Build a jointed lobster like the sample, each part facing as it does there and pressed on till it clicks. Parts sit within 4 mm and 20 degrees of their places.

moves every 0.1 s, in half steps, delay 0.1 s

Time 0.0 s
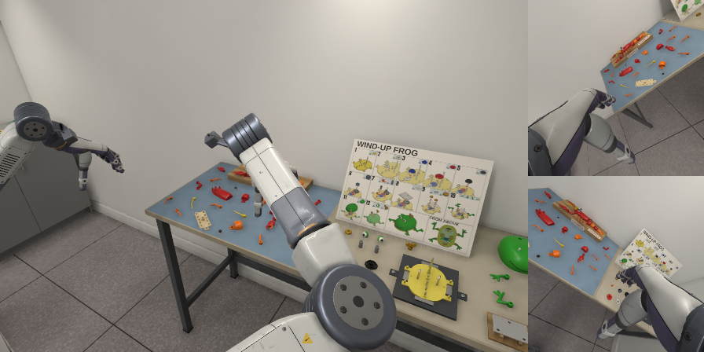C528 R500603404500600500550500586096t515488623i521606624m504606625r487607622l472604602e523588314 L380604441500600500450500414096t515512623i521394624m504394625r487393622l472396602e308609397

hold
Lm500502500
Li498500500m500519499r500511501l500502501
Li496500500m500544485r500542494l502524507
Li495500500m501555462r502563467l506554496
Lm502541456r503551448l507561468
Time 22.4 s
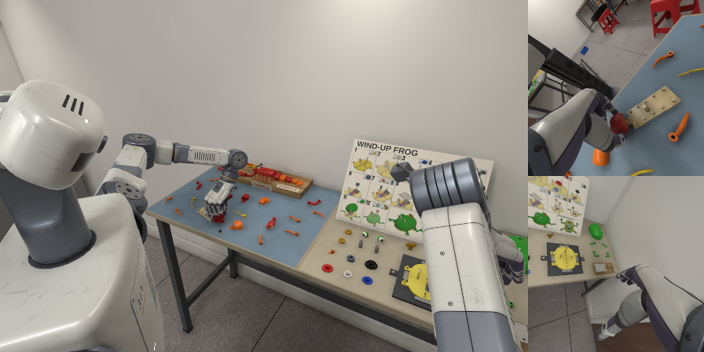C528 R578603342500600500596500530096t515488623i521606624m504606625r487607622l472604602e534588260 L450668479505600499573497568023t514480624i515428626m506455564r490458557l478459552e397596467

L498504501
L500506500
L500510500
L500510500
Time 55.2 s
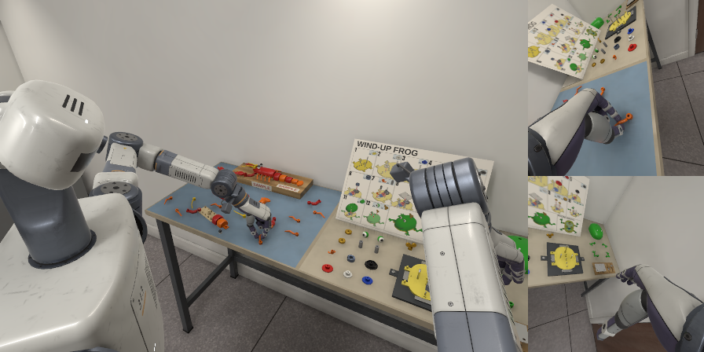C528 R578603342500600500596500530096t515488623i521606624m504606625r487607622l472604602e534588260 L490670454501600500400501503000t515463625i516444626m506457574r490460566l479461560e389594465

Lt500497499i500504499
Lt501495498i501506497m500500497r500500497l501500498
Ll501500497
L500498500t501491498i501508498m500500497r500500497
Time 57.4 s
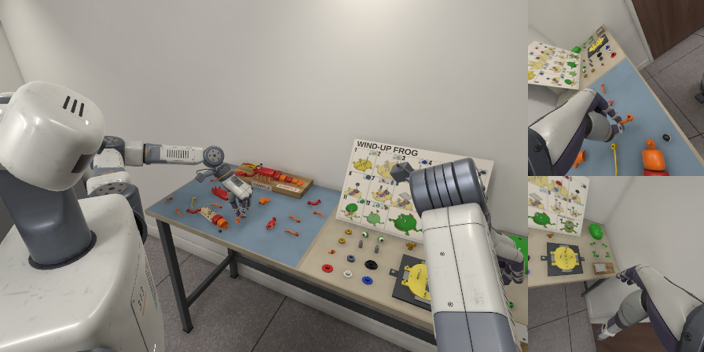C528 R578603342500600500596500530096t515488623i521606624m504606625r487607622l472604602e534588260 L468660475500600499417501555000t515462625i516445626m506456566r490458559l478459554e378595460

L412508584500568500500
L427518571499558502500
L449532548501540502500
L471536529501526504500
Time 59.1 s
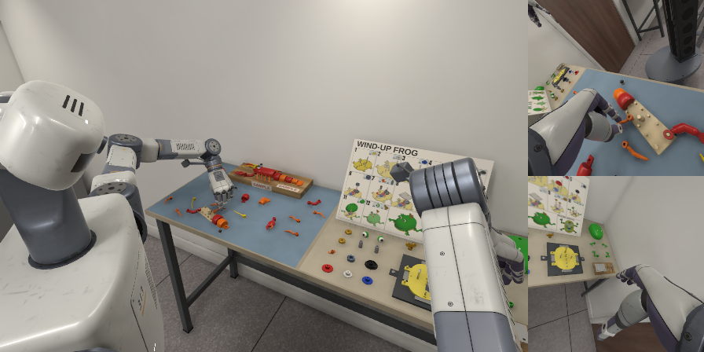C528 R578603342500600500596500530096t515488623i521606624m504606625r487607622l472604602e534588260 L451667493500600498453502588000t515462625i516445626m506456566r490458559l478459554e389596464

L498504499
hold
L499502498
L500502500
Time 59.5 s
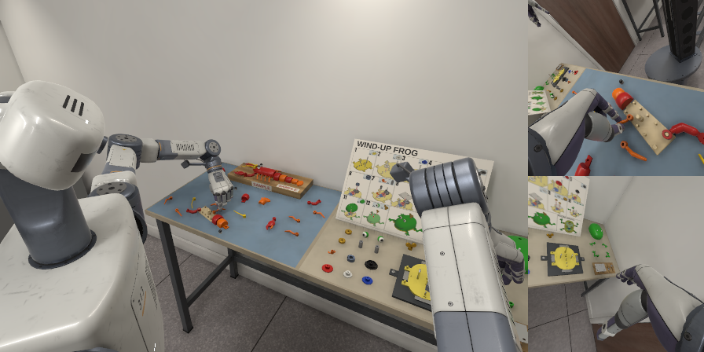C528 R578603342500600500596500530096t515488623i521606624m504606625r487607622l472604602e534588260 L451668493500600498453502588000t515462625i516445626m506456566r490458559l478459554e388596464

hold
hold
hold
Lt500495498i501505498
Lt500499500i500501500
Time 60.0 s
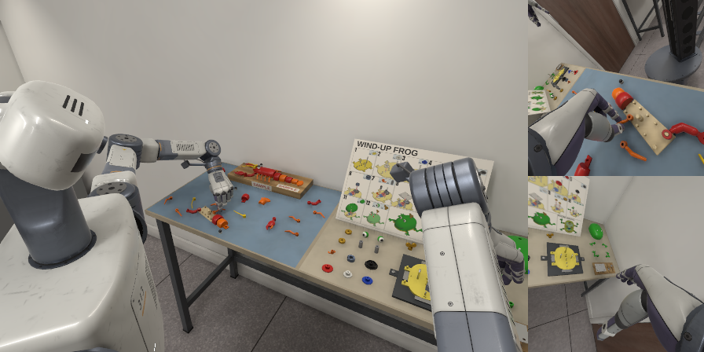C528 R578603342500600500596500530096t515488623i521606624m504606625r487607622l472604602e534588260 L451668493500600498453502588000t515462625i516445626m506456566r490458559l478459554e388596464

Lt500502500i500498500
Lt500504500i499497500
Lt500506500i499493500m500500501r500500501l500500501
Li499490499m500501504r500501503l501501502
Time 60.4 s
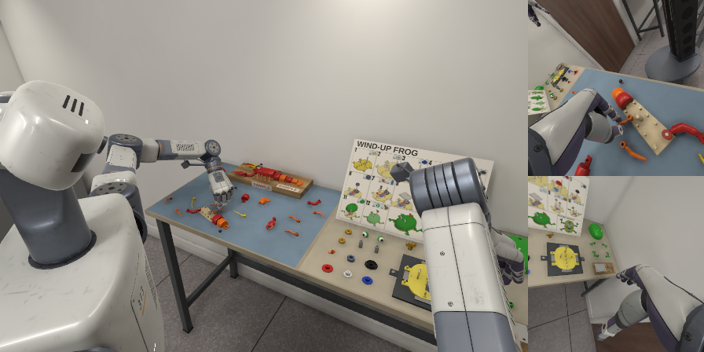C528 R578603342500600500596500530096t515488623i521606624m504606625r487607622l472604602e534588260 L451668493500600498453502588003t514467625i516443627m506456567r490459559l478459554e388596464

Lt500500499i499493499m500500506r500501505l501501504
Li500499498m500500502r500501505
Lm500500502r500500504l500501503
Li500501500m500500502l500500502
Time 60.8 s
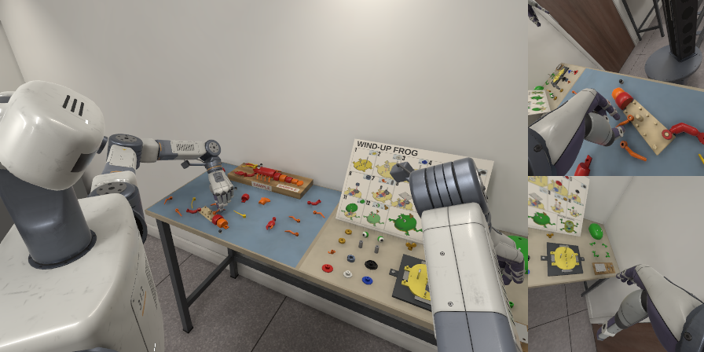C528 R578603342500600500596500530096t515488623i521606624m504606625r487607622l472604602e534588260 L451668493500600498453502588004t515467624i516440625m506456571r490460565l479461558e388596464

Lt500499500i500501500m500501503
Lm500500502
Lm500500502
L500494500
L500488500t501502500i500498500
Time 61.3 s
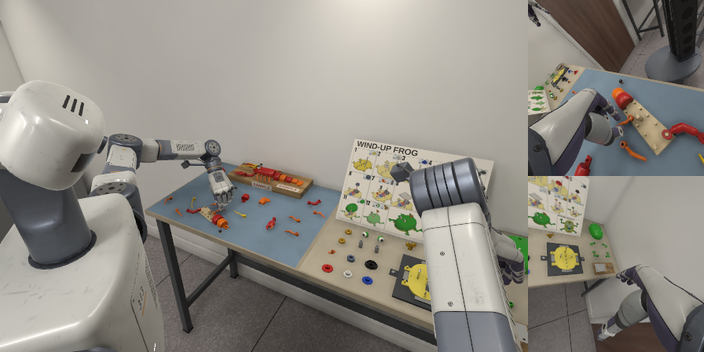C528 R578603342500600500596500530096t515488623i521606624m504606625r487607622l472604602e534588260 L451668493500600498453502588002t515466624i516441625m506456574r490459566l478460559e388596464

L500482500
L496484501499500502500t500502500
L486490502496502509500
L474496503494500516500
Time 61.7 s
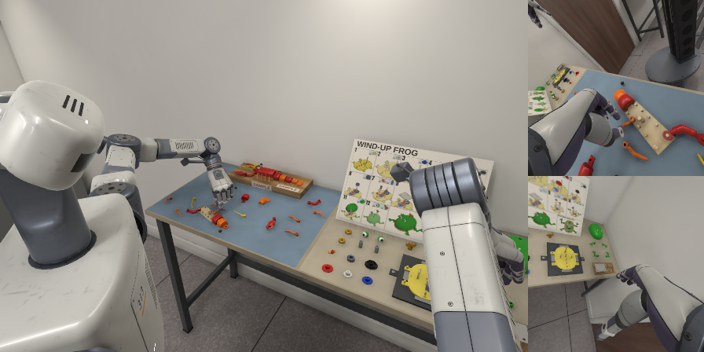C528 R578603342500600500596500530096t515488623i521606624m504606625r487607622l472604602e534588260 L449665493497600496453502589005t515468624i516439625m506456575r490459566l478460559e388595464

L468500505493500521500
L468500505493500519500
hold
hold
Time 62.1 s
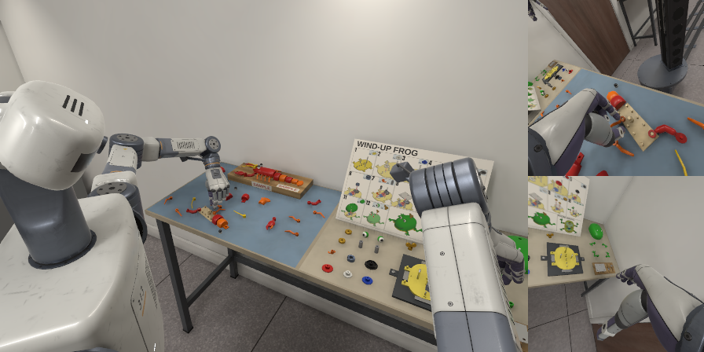C528 R578603342500600500596500530096t515488623i521606624m504606625r487607622l472604602e534588260 L444665494487599493453500588005t515468624i516439625m506456575r490459566l478460559e390595465

L500500500
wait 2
L500510500
L499522498501500502500
L498528499
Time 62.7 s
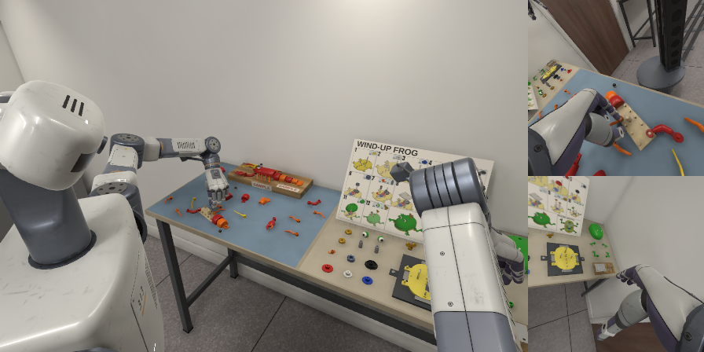C528 R578603342500600500596500530096t515488623i521606624m504606625r487607622l472604602e534588260 L444667494486599493453500588005t515468624i516439625m506456575r490459566l478460559e390595465

L498526501
L499518502
hold
L497516505i499497501
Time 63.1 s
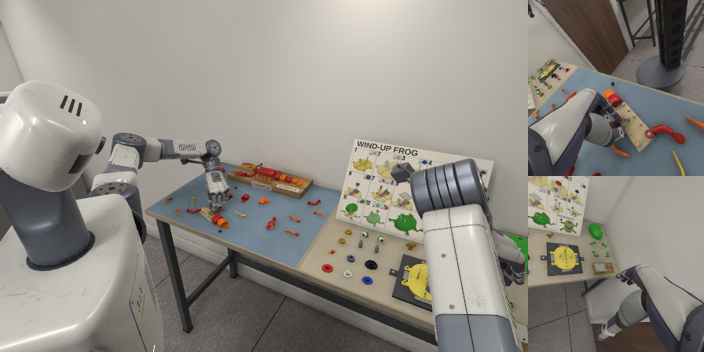C528 R578603341500600500596500530096t515488623i521606624m504606625r487607622l472604602e534588260 L444668493487599493453500588004t515468624i516441624m506456575r490459566l478460559e391595465

Li499496501
hold
L497514505i499495501
L497504505i498495502
L497492505
L499482502i498495502
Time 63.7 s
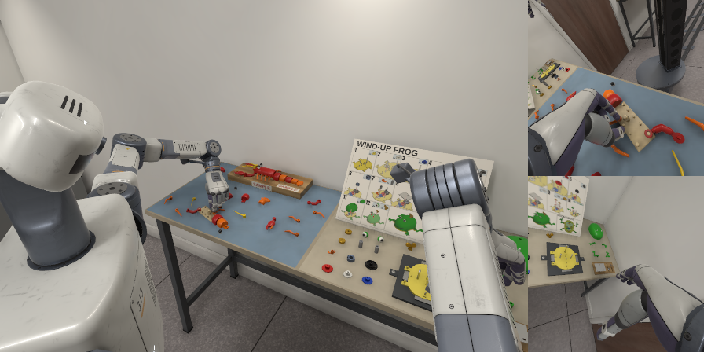C528 R578603342500600500596500530096t515488623i521606624m504606625r487607622l472604602e534588260 L443667494486599493453500588006t515468624i515437626m506456575r490459566l478460559e391596465

L506476500500494500500t500503500i499494501
L526476497500480500500i500499499
L554482493501460498500
L582490489503440497500i500501499
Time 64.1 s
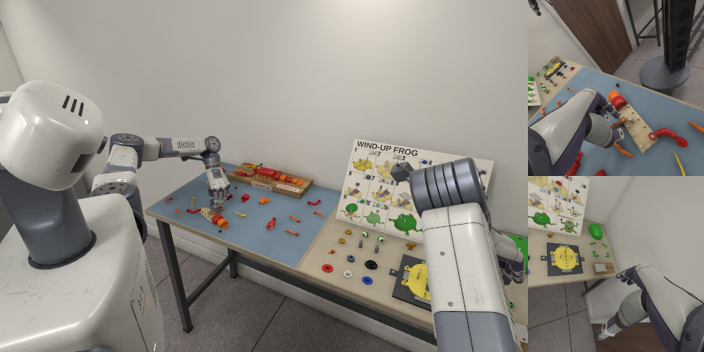C528 R578603341500600500596500530096t515488623i521606624m504606625r487607622l472604602e534588260 L450664493488599491439500580009t515470624i515436625m506456575r490459566l478460559e389595465

L600494487505426494500
L612496484507416494500
L616496483507412496500
L616498483508410498500e493502496
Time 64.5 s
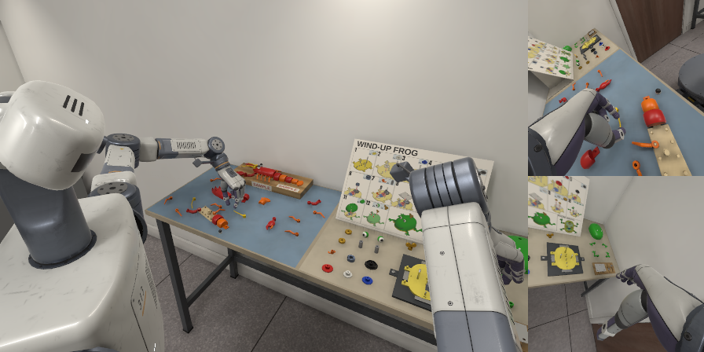C528 R578603342500600500596500530096t515488623i521606624m504606625r487607622l472604602e534588260 L471663490495599490407499537009t515471624i515436625m506456575r490459566l478460559e387595464

L616500483510414497500
L606500484510422497500
L597498484508430498500
L588500487506434498500
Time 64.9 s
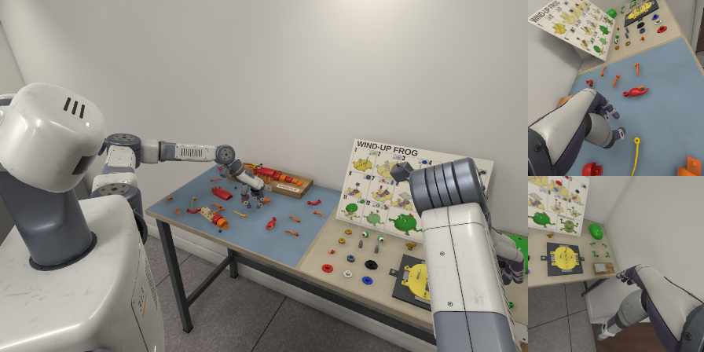C528 R578603342500600500596500530096t515488623i521606624m504606625r487607622l472604602e534588261 L488663487499600494400498493009t515471624i515436625m506456575r490459566l478460559e390595465

L586502488506436498500
L588500487506436500500
L588502487507436502500e585506521
L586500489507438502500e595502520
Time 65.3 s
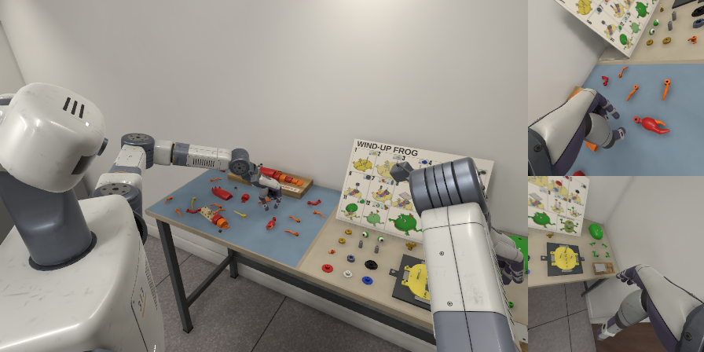C528 R578603342500600500596500530096t515488623i521606624m504606625r487607622l472604602e534588261 L504663485500600497411498454009t515471624i515436625m506456575r490459566l478460559e402597468

L577502492506444500500
L560502493504454501500
L538504495502470501500
hold
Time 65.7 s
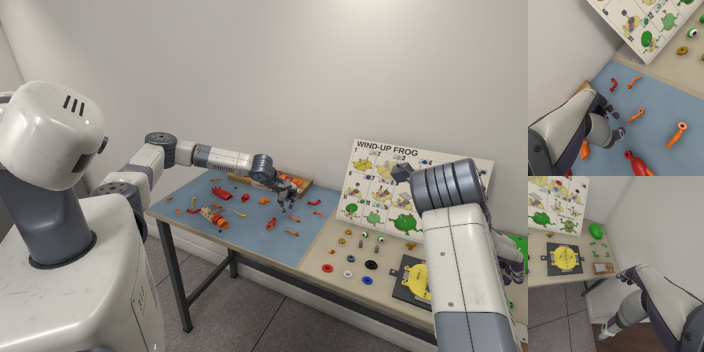C528 R578603342500600500596500530096t515488623i521606624m504606625r487607622l472604602e534588261 L517664483500600500430500429009t515471624i515436625m506456575r490459566l478460559e417597470

hold
hold
hold
L510510491
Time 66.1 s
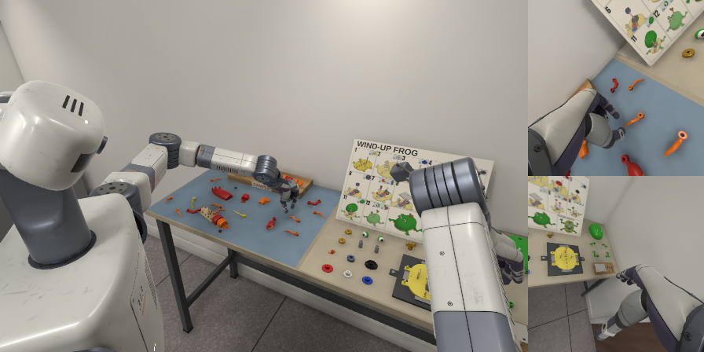C528 R578603342500600500596500530096t515488623i521606624m504606625r487607622l472604602e534588260 L517664483500600500430500429009t515471624i515436625m506456575r490459566l478460559e418597470

L516520483499498498500
L517528480
L511528488
L507522494
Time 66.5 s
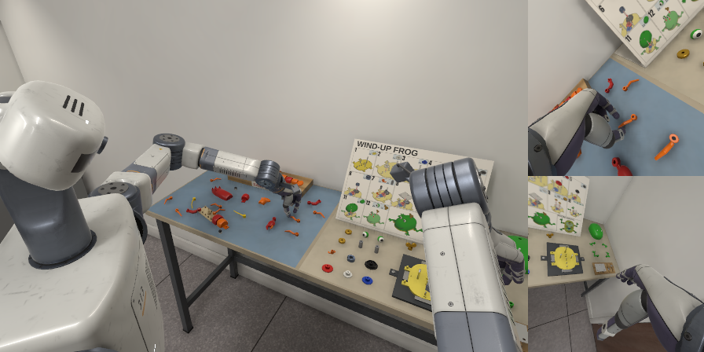C528 R578603342500600500596500530096t515488623i521606624m504606625r487607622l472604602e534588260 L520669480500600500431500428009t515471624i515436625m506456575r490459566l478460559e421599469

L501518498
L500510500
hold
hold
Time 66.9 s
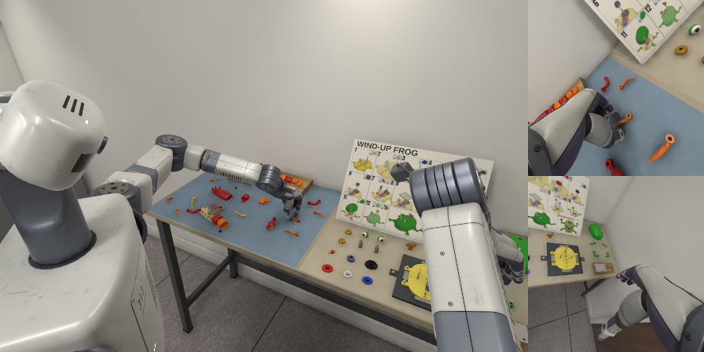C528 R578603342500600500596500530096t515488623i521606624m504606625r487607622l472604602e534588260 L520670480500600500431500428009t515471624i515436625m506456575r490459566l478460559e422599469

Lt500496500i500505500
hold
Lt500496500i501505500
Lt500496500i501505500
Li501505500
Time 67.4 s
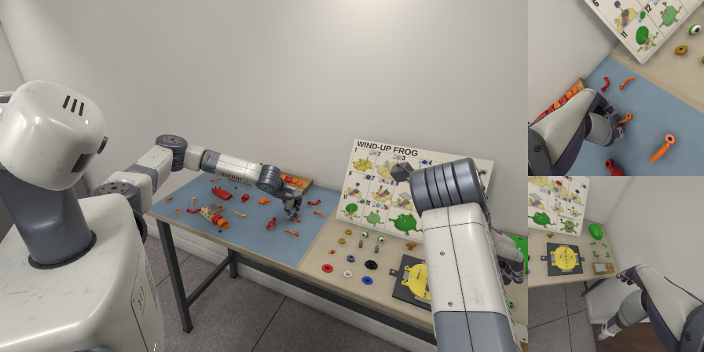C528 R578603342500600500596500530096t515488623i521606624m504606625r487607622l472604602e534588260 L520670480500600500431500428003t515467624i516441625m506456575r490459566l478460559e422599469

Lt500497500i500505500
Lt500496500i500505500
Lt500499500i500503500
Lt500496499i501505498m500500499
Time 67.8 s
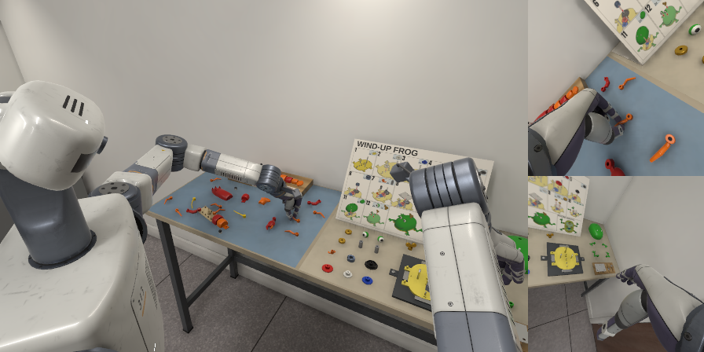C528 R578603342500600500596500530096t515488623i521606624m504606625r487607622l472604602e534588260 L520670480500600500431500428000t515464625i516445626m506456575r490459566l478460559e422599469

Lt500495498i501506497m500500497r500500497l500500498
L500500500t501492498i501507498
L500494500m500500497r500500497l501500497
L500488500m500500497r500500497
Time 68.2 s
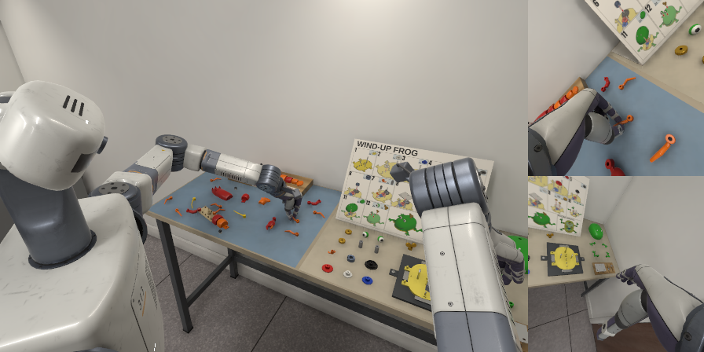C528 R578603342500600500596500530096t515488623i521606624m504606625r487607622l472604602e534588260 L520670480500600500431500428000t515463624i516446626m506456572r490459563l478460557e422599469

L500480500t501494498m500500497l501499498
L500478500
L500482500m500500497r500499498l500499498
hold
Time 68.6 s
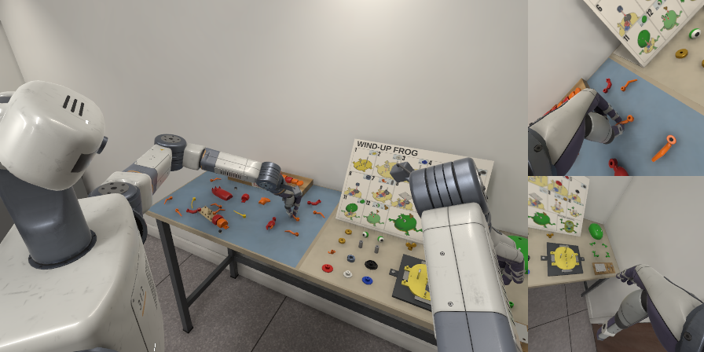C528 R578603342500600500596500530096t515488623i521606624m504606625r487607622l472604602e534588260 L520667480501600500431500428000t515463624i516446626m506456569r490459561l479460555e421598469

hold
hold
L480490504500514500500
L455480509500532500500
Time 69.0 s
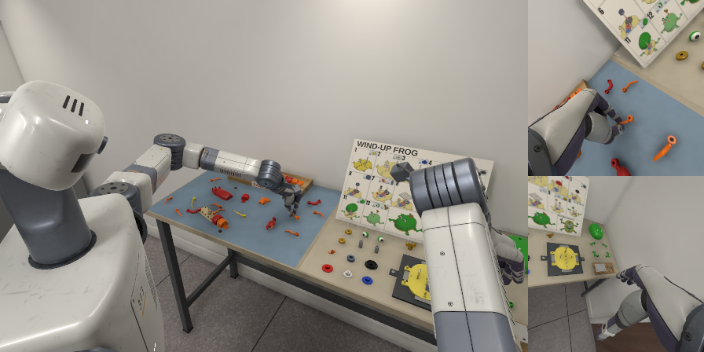C528 R578603342500600500596500530096t515488623i521606624m504606625r487607622l472604602e534588260 L519666480500600500429500430000t515463624i516446626m506456567r490459559l479459554e420598469

L420478519500552500500
L400484523500566500500
L397490524499570498500
L404494522499566498500
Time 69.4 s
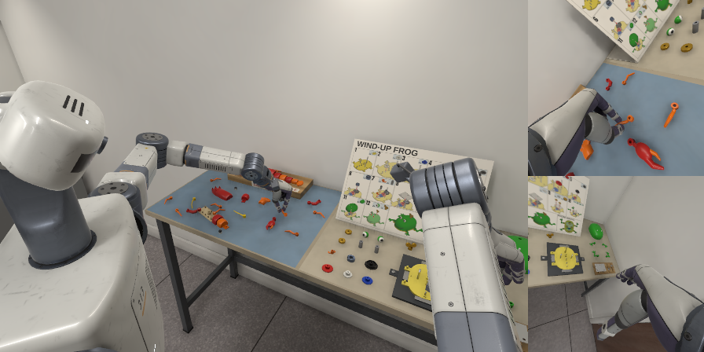C528 R578602342500600500596500530096t515488623i521606624m504606625r487607622l472604602e534588260 L502663484500600500408500461000t515463624i516446626m506456567r490459559l479459554e399596468

L411498522499562498500
L411500522499562498500
L409500522499564498500
Re500498500 L400500523498570499500e458506483
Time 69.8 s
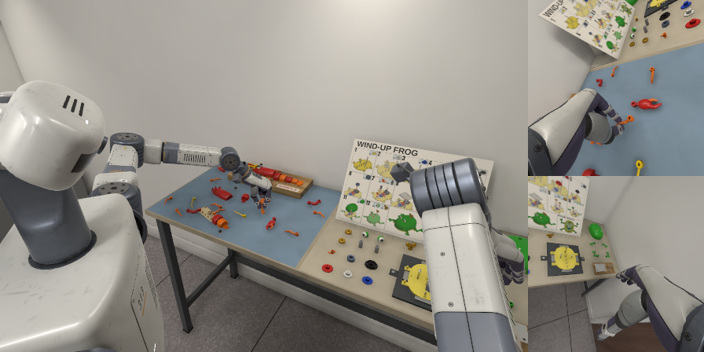C528 R578603342500600500596500530096t515488623i521606624m504606625r487607622l472604602e534588260 L485662488501600499400501500000t515463624i516446626m506456567r490459559l479459554e387594464

L390500524498578499500
L384500525498582499500
L384502525498584499500
L392506523498578499500
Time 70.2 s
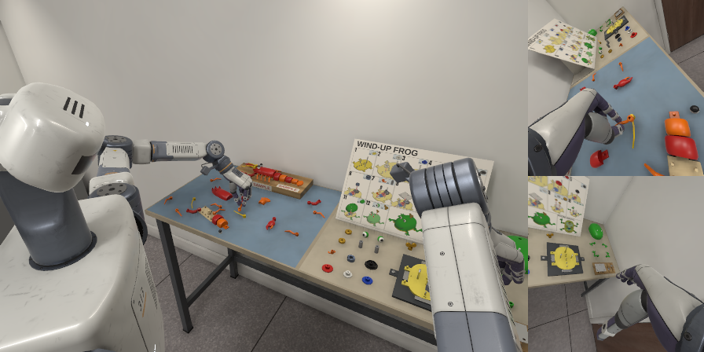C528 R578603342500600500596500530096t515488623i521606624m504606625r487607622l472604602e534588260 L467662493502600498409502542000t515463624i516446626m506456567r490459559l479459554e382595462

L404510520498570501500
L423516516498554501500
L443520512499542502500
L465518508499526502500
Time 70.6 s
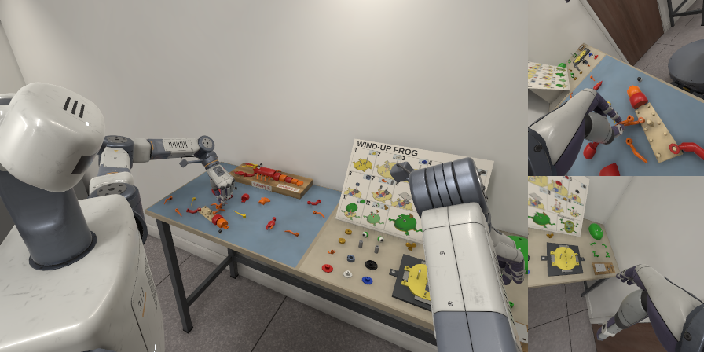C528 R578603342500600500596500530096t515488623i521606624m504606625r487607622l472604602e534588260 L449665497502600496436504577000t515463624i516446626m506456567r490459559l479459554e384596463

L486510502501512502500
hold
L500500500
hold
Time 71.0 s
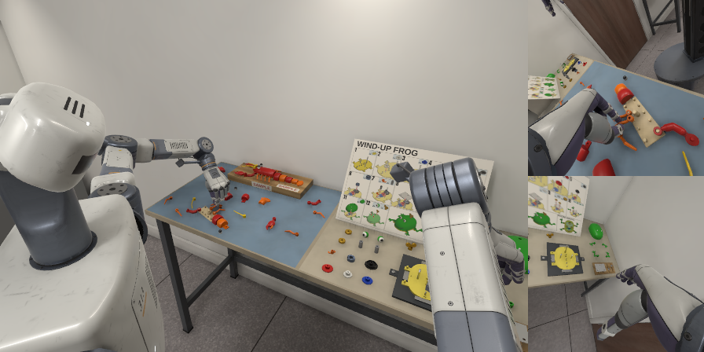C528 R578603342500600500596500530096t515488623i521606624m504606625r487607622l472604602e534588260 L447666497501600496440503580000t515463624i516446626m506456567r490459559l479459554e385596463

hold
L500502500498502501500
L501502502
L501504502498502501500
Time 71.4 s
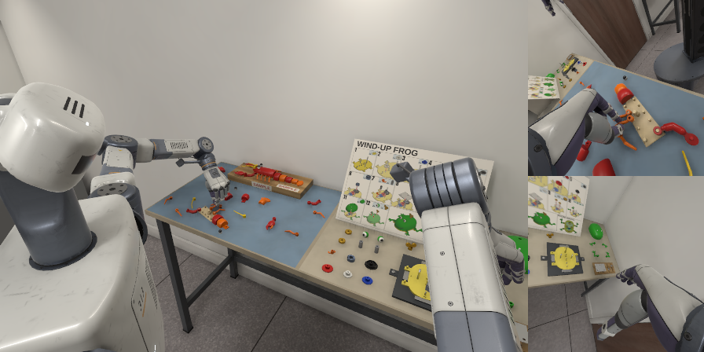C528 R578603342500600500596500530096t515488623i521606624m504606625r487607622l472604602e534588260 L447666497501600496441504581000t515463624i516446626m506456567r490459559l479459554e386596463

L501504502
L500506500
L500506500
L499506498
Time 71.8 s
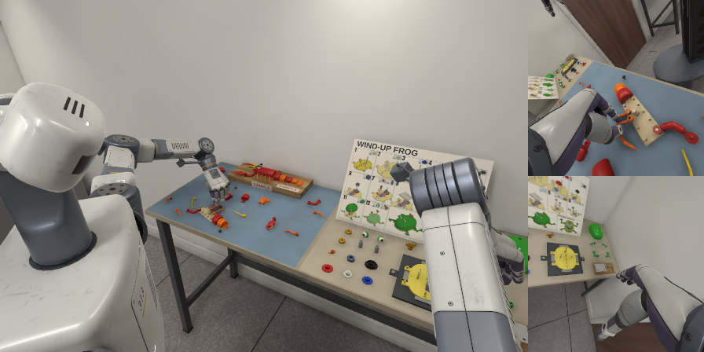C528 R578603342500600500596500530096t515488623i521606624m504606625r487607622l472604602e534588260 L447667498500600495441504581000t515463624i516446626m506456567r490459559l479459554e386596464

hold
L499502498
L499502498
L500504500
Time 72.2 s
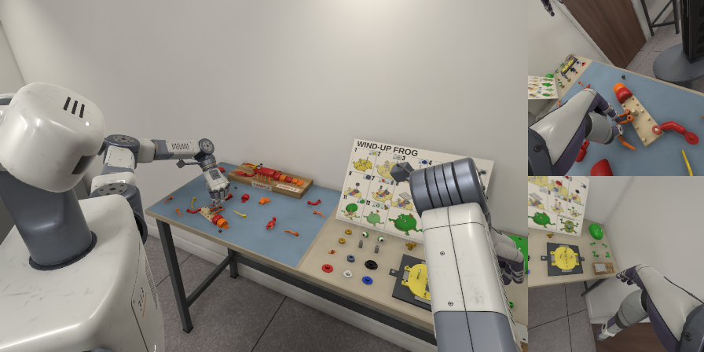C528 R578603342500600500596500530096t515488623i521606624m504606625r487607622l472604602e534588260 L447668497500600495441504581000t515463624i516446626m506456567r490459559l479459554e386596464

hold
hold
hold
Lt502495499i501505498
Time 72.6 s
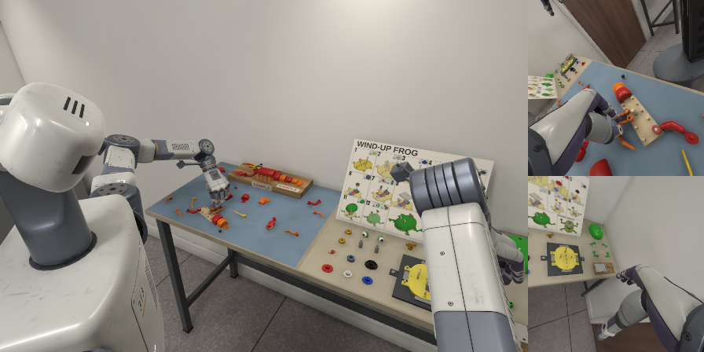C528 R578603342500600500596500530096t515488623i521606624m504606625r487607622l472604602e534588260 L447668497500600495441504581000t515463624i516446626m506456567r490459559l479459554e387596464

Lt500498500i500502500
Lt500501500i500499500
Lt500503500i500497500
Lt500504500i500496500
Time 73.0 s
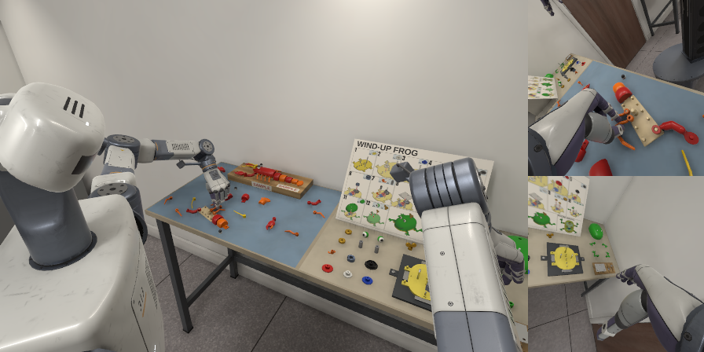C528 R578603342500600500596500530096t515488623i521606624m504606625r487607622l472604602e534588260 L447668497500600495441504581000t515465625i516445626m506456567r490459559l479459554e387596464

hold
Lt500500499i499495500m500500502r500500502l500500502
Lt500498500i499497500m500501503
Lm500501503
